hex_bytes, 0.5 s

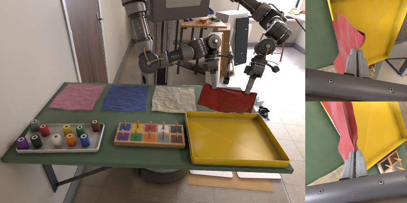R 308 488 870, 12 88 -47, -28 -42 -86, 2. L 452 485 823, -27 90 -35, -28 -42 -86, 2. Base. Camera 664, 1 55 83, 100 -1 0

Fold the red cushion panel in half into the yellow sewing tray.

800800800800800800FF4800800800800800800FFF80C8007F4
